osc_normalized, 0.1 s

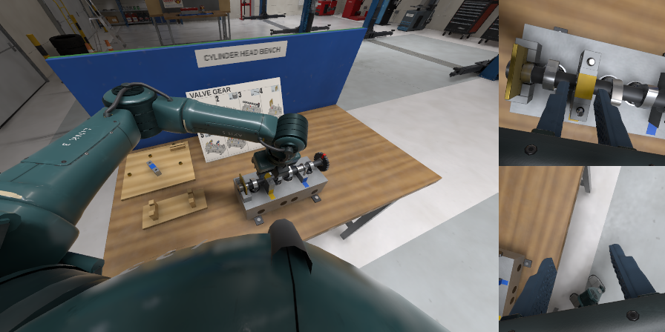R 376 -418 389, 28 -15 -95, -51 -86 -1, 58. L 434 16 170, 29 17 -94, 52 -86 0, 29. Base. Head 10 49. Camera 106 13 566, 65 12 -75, 18 -98 0

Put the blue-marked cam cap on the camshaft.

[0.000, 0.000, 0.000, 0.000, 0.000, 0.000, -0.06, 0.017, 0.143, 0.020, 0.000, -0.002, -0.050, 0.48, 0.000, 0.000, 0.000, 0.000, 0.000]
